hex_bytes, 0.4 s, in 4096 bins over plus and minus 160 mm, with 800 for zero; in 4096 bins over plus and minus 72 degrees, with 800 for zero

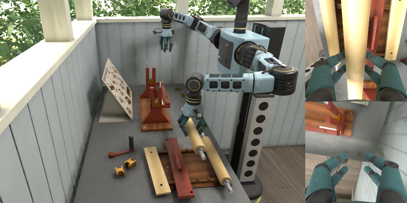R 88 383 1594, 0 100 0, -26 0 96, 39, tips 19 -28 130, 19 28 131, -19 28 131, -19 -28 131. L 163 557 861, 0 100 -1, -100 0 -9, 36, tips 19 25 130, 19 -28 131, -19 -28 131, -19 25 131. Base. Camera 705, 0 44 90, 100 0 0

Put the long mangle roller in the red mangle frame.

800800800800800800A518008008008008008008008008008008008004C18D94A3800800800D00800800800800800800800800800800800800800800800
